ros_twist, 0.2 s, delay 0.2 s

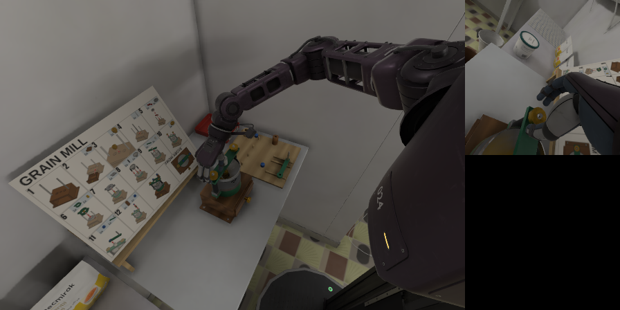R 449 -180 219, -1 1 -100, 40 92 0, 39, tips 12 13 105, 20 65 105, 5 65 105, -8 34 55, -18 33 50. Base. Camera 262 182 742, 22 -63 -74, -96 -29 -4

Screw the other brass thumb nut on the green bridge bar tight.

twist: {linear: {x: 0.005, y: -0.001, z: 0.002}, angular: {x: 0.01, y: 0.02, z: 0.13}}
gripper: {position: 0.029}
thumb: {thumb_x: 0.003, thumb_y: 0.007, thumb_z: -0.002}
index: {index_x: -0.001, index_y: -0.001, index_z: 0.000}
middle: {middle_x: -0.004, middle_y: -0.010, middle_z: 0.003}
ring: {ring_x: 0.004, ring_y: 0.000, ring_z: 0.003}
little: {little_x: -0.002, little_y: 0.001, little_z: 0.004}
cmd_vel: {linear: {x: 0.000, y: 0.000}, angular: {z: 0.00}}
